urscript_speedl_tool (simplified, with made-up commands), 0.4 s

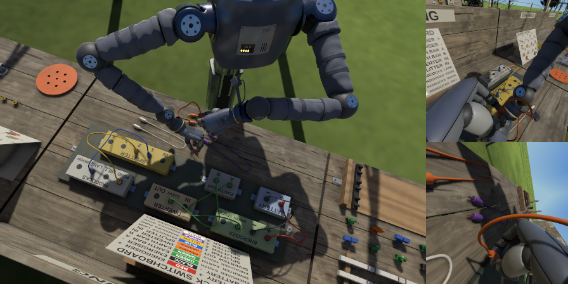R 17 1032 448, 13 84 -53, 98 -5 17, 2, tips 10 35 124, 16 57 126, 6 46 62, -10 43 56, -22 42 51. L 25 790 472, -44 74 51, 76 1 65, 3, tips 15 -33 124, 16 -57 125, 7 -45 63, -10 -43 56, -22 -42 51. Base. Camera 1081, 8 90 43, 100 -9 0

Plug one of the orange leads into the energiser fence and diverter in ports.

right: speedl(in_tool([0.042, 0.015, 0.046, 0.09, -0.02, -0.07]), a=5)
right: rq_move(255)
right: set_thumb([0.000, -0.023, 0.012])
right: set_index([-0.005, 0.022, 0.012])
right: set_middle([0.000, 0.000, 0.000])
right: set_ring([0.000, 0.000, 0.000])
right: set_little([0.000, 0.000, 0.000])
left: speedl(in_tool([-0.001, 0.001, 0.000, 0.00, 0.00, 0.00]), a=5)
left: rq_move(255)
left: set_thumb([0.000, 0.000, 0.000])
left: set_index([0.000, 0.000, 0.000])
left: set_middle([0.000, 0.000, 0.000])
left: set_ring([0.000, 0.000, 0.000])
left: set_little([0.000, 0.000, 0.000])
set_base([0.000, 0.000, 0.000])
